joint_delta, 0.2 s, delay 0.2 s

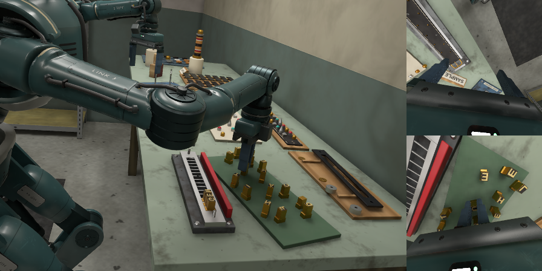R joints 79 28 -76 77 -101 96 -93, 547 -154 835, 0 0 -100, 65 76 0, 13. L joints 94 89 -78 121 -82 104 -103, 329 399 934, -1 0 -100, -70 71 0, 110. Torso joints 289. Base. Camera 237 -886 1201, 24 90 -36, 97 -20 14

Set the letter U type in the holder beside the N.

R522518514528519530537495 L500500500501500500500500 B500500500
